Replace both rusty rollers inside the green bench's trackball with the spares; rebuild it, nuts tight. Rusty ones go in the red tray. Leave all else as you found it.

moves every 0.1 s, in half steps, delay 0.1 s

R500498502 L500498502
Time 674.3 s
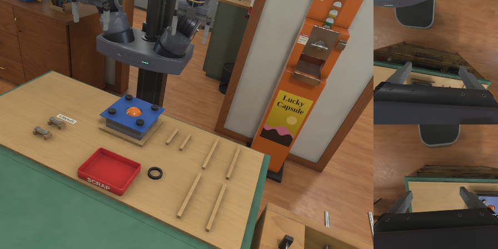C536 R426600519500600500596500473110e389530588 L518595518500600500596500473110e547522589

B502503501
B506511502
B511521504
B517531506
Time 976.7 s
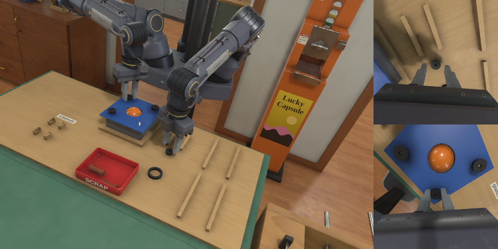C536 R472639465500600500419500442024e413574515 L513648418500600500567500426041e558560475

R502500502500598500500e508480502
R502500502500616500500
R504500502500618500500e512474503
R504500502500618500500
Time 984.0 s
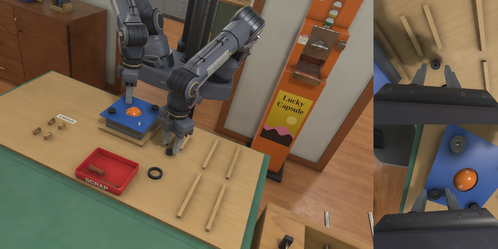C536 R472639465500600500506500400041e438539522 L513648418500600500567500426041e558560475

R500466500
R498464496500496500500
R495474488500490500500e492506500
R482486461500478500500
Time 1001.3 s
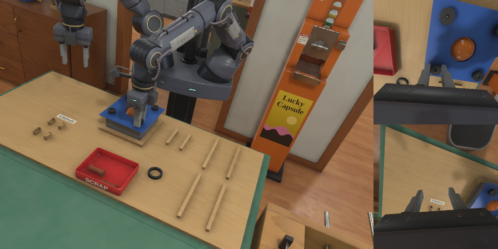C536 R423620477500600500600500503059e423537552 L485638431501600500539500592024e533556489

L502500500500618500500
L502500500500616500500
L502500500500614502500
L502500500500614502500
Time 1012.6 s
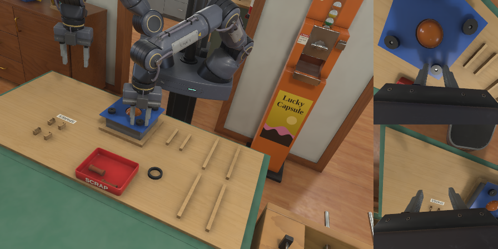C536 R423621477500600500600500503059e423537552 L485639431500600500597500523033e538557485

L502498502500384500500
L502498502500384500500
L502498502500386500500
L502498502500386500500
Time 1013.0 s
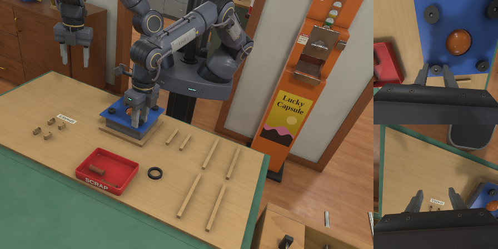C536 R423621477500600500600500503059e423537552 L485639431500600500544500590033e534556488

L502498502500386500500
L504500502500386500500
L502498502498394500467
L502498502498432500500
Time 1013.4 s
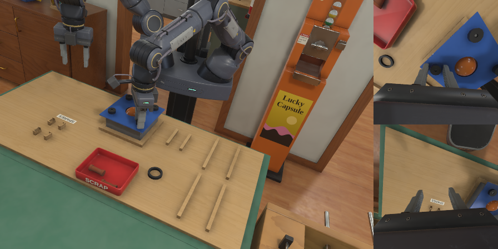C536 R423621477500600500600500503059e423537552 L485639431500600500459500591033e529556491

L502498502
hold
hold
hold
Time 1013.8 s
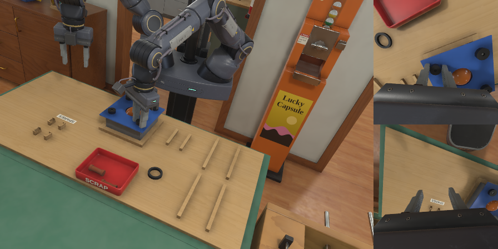C536 R423621477500600500600500503059e423537552 L485639430500600499434500575025e528556493

hold
hold
L502500502500548500500
L502500502500598500500e521504479
L502500502500612500500
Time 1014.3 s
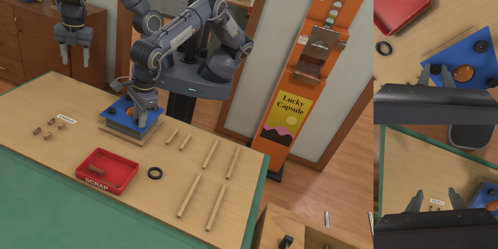C536 R423620477500600500600500503059e423537552 L485639431500600499456501590025e529556492

L502500502500614500500
L502500502500616500500
L502500500500616500500
L502500500500614500500
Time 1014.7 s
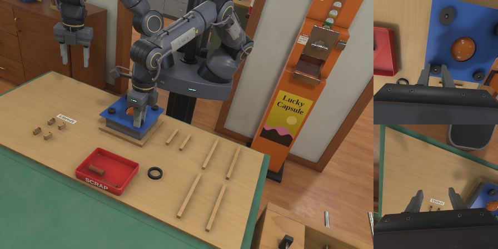C536 R423620477500600500600500503059e423537552 L485639431500600499541501591025e534556489

L502500500500614500500
L502500500500614500500
L502500500500616500500
L502500498500618500500
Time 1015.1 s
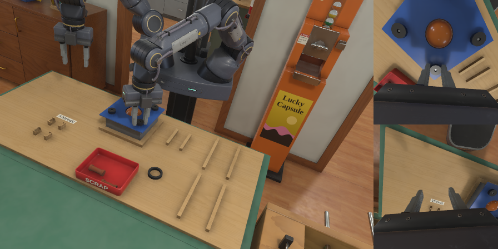C536 R423620477500600500600500503059e423537552 L486639431500600500596500527025e537557486

L500500498500614500500
L500500498500614500500
L500500498500616500500
L500500500498616500500
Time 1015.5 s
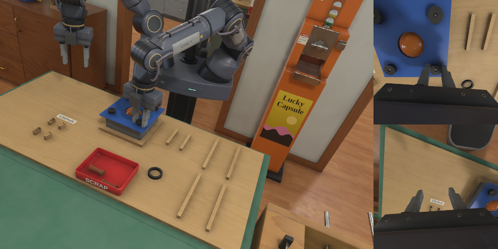C536 R423620477500600500600500503059e423537551 L486639431500600500582500443025e541559482

L498500500498614502500
L498500500500614502500
L498500500500618502500
L498500500500618502500
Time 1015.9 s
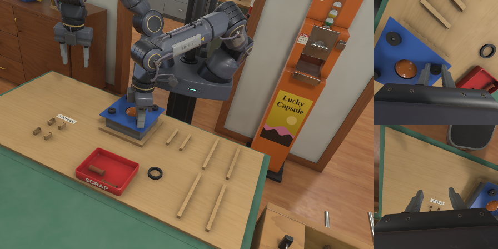C536 R423620477500600500600500503059e423537551 L486639431501600500508500400025e544561480

L498500502500614502500
L498500502500618502500
L498500502500616500500e513520485
L498500502500616500500
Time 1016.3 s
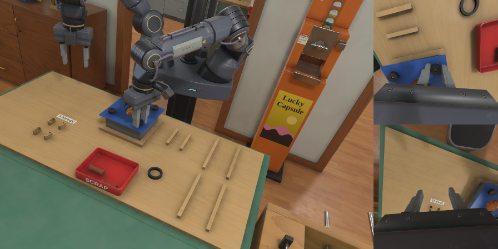C536 R423620477500600500600500503059e423537551 L486639430500600500428500430025e547563478

L498500502502614500500
L500500504502618500500
L500500504500616500500
L500500504500616500500
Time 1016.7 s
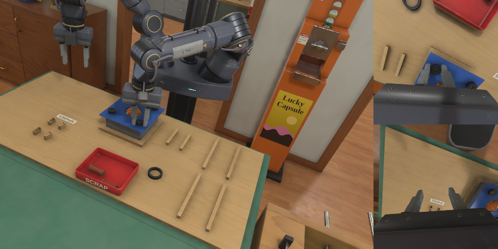C536 R423621477500600500600500503059e423537552 L486639430500600500401500511025e549566475

L500500504500606500510
L502500502500566500509
L502500502500526500500
hold
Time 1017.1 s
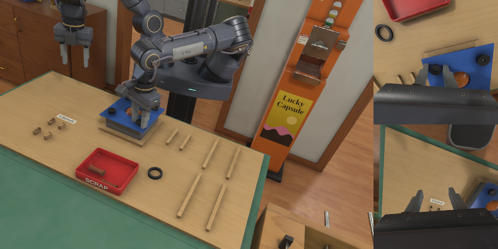C536 R423621477500600500600500503059e423537552 L485639431500600500426500567034e550568473

L502498502500492500500
L502498502500454500500
L502498502500416500500
L502498502500402502500
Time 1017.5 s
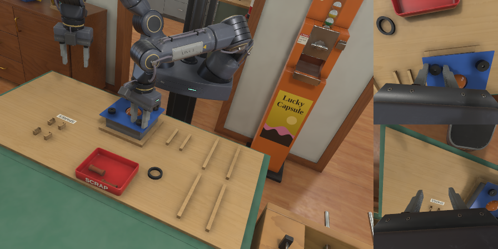C536 R423621477500600500600500503059e423537552 L485639431500600500412500548034e550568474

L502498502500398502500
L504498502500396500500e494496504
L504498502500398500500
L502498502500398500500
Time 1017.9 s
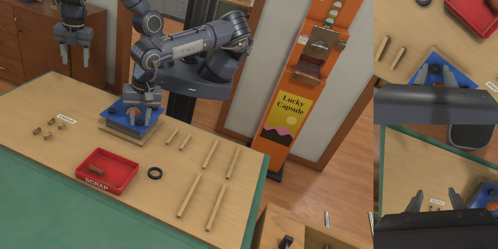C536 R423620477500600500600500503059e423537552 L485639431500600500404500473034e549565475

L502498502500398500500
L502498500500398500500
L502498502500398500500
L502496502500396500500
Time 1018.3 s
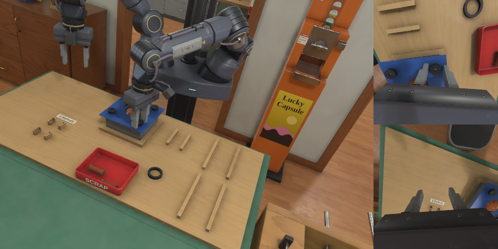C536 R423621477500600500600500503059e423537552 L485639431500600500451500413034e547563477

L504498502500404500467
L502498502500440500500
hold
hold
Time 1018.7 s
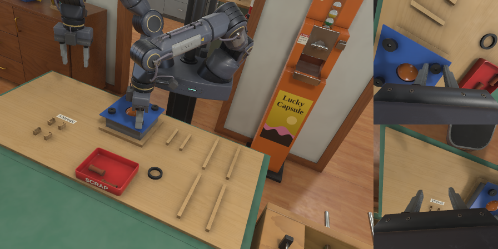C536 R423621477500600500600500503059e423537552 L485639431500600500505500400028e544561479

hold
hold
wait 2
L504500500500538500500
L504500500500576500500
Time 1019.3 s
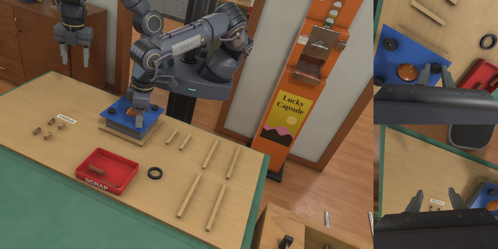C536 R423621477500600500600500503059e423537552 L485639431500600500501500400025e544561479

L504500500500590500500
L502500500500592500500
L502500500500592500500
L502500500500592500500
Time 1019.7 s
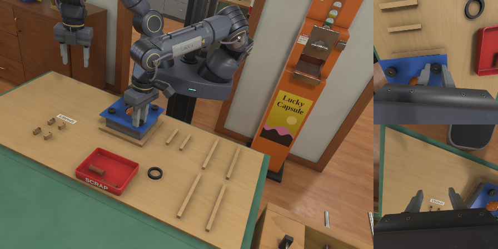C536 R423620477500600500600500503059e423537552 L485639431500600500438500421025e546563478

L502500500500594500500
L502500498500588500500e511518487
L502500500500556502500
L500500500500522502500
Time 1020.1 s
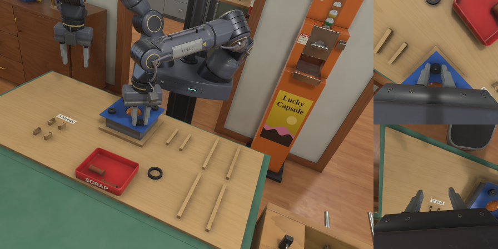C536 R423620477500600500600500503059e423537551 L486639431501600500404501473024e548565476

R502498502
hold
L500500502500504500500
L500500502500530500500
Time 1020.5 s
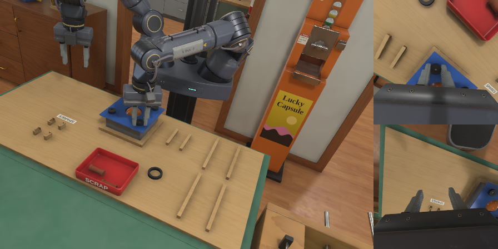C536 R423620477500600500600500503059e423537551 L486639431500600500402500478023e549565475

L500500502500560502500
L500500502500574502500
L500500502500572500500
L500500502500546500500
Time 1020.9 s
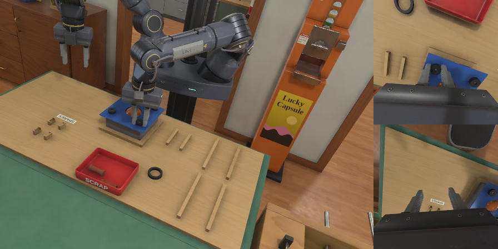C536 R423620477500600500600500503059e423537551 L486639431500600500402500519023e549566474

L500500502500520502500
hold
hold
L502500504500524500500
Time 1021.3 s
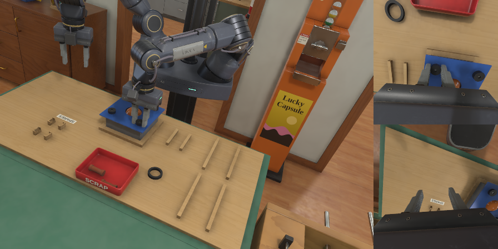C536 R423620477500600500600500503059e423537551 L486639430500600500405500531024e550567474

L502500504500540500516
L502500502500530500500
hold
L502498502
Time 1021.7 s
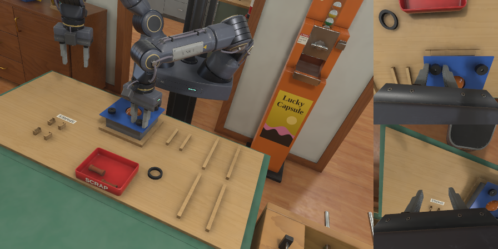C536 R423620477500600500600500503059e423537551 L485639431500600500412500548039e550568474

L502494502
L502480502
L504466502500498502500
L514462501498482502500
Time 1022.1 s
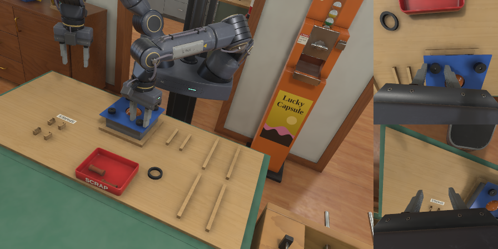C536 R423620477500600500600500503059e423536552 L485637431500600500412500548040e550567474

L528466501500462500504
L544474500500438500500
L558480499500416500507
L564484499500408500500
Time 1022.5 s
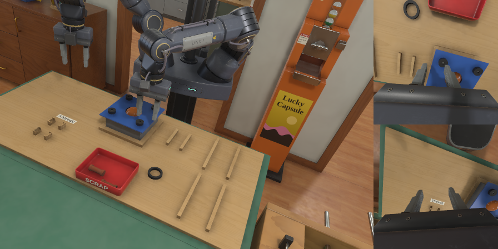C536 R423620477500600500600500503059e423536552 L492630430500600500401500514040e555561476

L564486499500406500509
L562486499500404500500e539474512
L564486499502404500505
L564486499502406500500
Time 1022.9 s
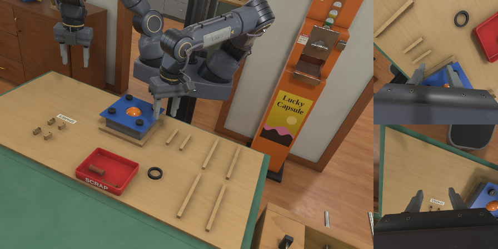C536 R423621477500600500600500503059e423537552 L506627430500600500416500445052e564553479

L564484499500404500500
L562484499500406500500
L562486499500408500505
L562486499500406500500
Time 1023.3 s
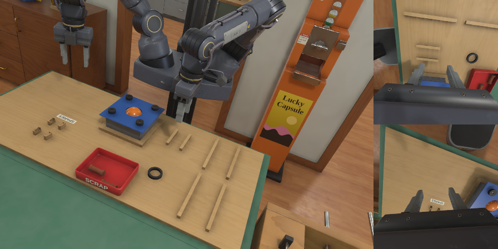C536 R423620477500600500600500503059e423537552 L519624429500600500474500404057e572546484

L562486499500406500500
L560486499502410500500
L560486499500412500504
L546488500500432500500
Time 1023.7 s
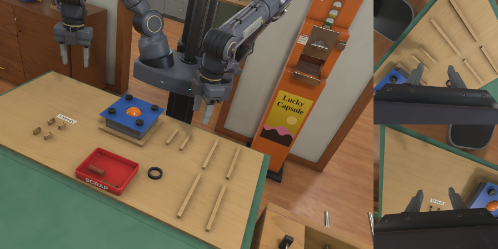C536 R423620477500600500600500503059e423537552 L533621428500600500543500410061e577540489

L530492502500454500500
L516496501500476498500
hold
hold
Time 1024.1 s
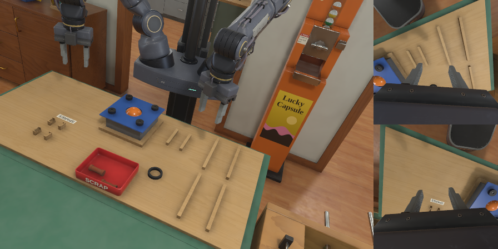C536 R423620477500600500600500503059e423537552 L538620428500600500568500426061e578538492

hold
hold
hold
L500500502
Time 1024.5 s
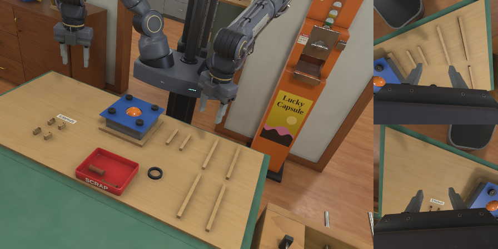C536 R423620477500600500600500503059e423537552 L538620428500600500567499426061e578538492

hold
hold
hold
hold
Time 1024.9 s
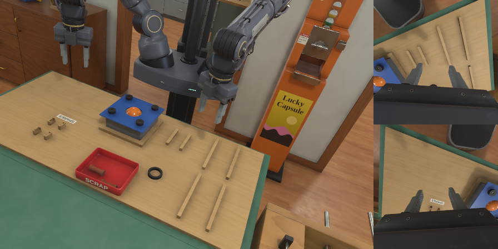C536 R423620477500600500600500503059e423537552 L538620428500600500567499426061e578538492

done
